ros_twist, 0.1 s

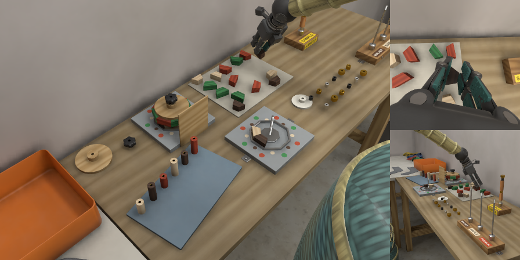R 993 -82 102, 49 11 -86, 23 -97 0, 24. Camera -130 351 865, 69 -11 -71, -18 -98 -2

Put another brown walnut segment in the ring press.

twist: {linear: {x: -0.090, y: 0.011, z: 0.024}, angular: {x: 0.05, y: 0.07, z: -0.68}}
gripper: {position: 0.018}
